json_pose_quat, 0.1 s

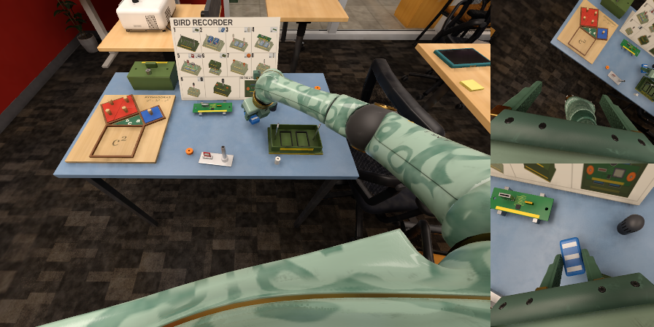R 667 -175 56, 42 11 -90, 26 -97 0, 36. L 369 330 485, 33 5 -94, 14 -99 0, 110. Base. Camera 123 -16 593, 53 -13 -84, -23 -97 0
{"right": {"position": [0.667, -0.175, 0.056], "rotation": [0.029, -0.966, -0.127, -0.223], "gripper": 0.036}, "left": {"position": [0.369, 0.330, 0.485], "rotation": [0.014, -0.983, -0.071, -0.171], "gripper": 0.110}, "base": [0.000, 0.000, 0.000]}

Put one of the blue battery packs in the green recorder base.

{"right": {"position": [0.662, -0.179, 0.104], "rotation": [0.021, -0.970, -0.092, -0.224], "gripper": 0.024}, "left": {"position": [0.368, 0.330, 0.485]}}
